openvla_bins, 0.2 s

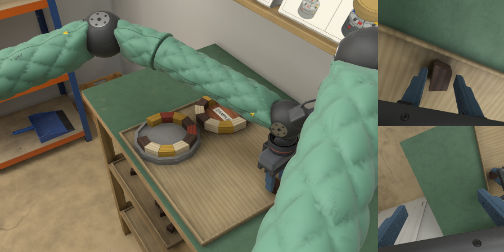R 239 74 644, 3 75 66, -42 -59 70, 110. L 225 143 1018, 4 76 65, -76 45 -48, 42. Camera 823, -4 -75 -66

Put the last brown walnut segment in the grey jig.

128 128 128 128 128 128 255 128 131 131 128 128 128 97
